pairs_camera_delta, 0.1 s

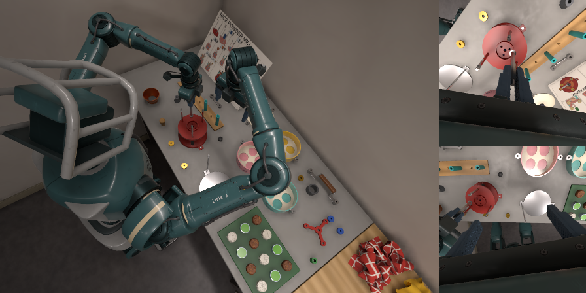R 39 -132 776, -9 43 90, 73 65 -23, 110. L -117 -180 939, -9 42 90, 38 -82 42, 8. Base. Camera 1020, 9 -43 -90

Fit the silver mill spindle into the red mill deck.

R: position x=+0 y=+0 z=+0 | L: position x=+4 y=+23 z=-2 rotation rx=-0.4 ry=+1.9 rz=+4.0 grip=-8 | base forward=+0 left=+0 turn_left=+0.0
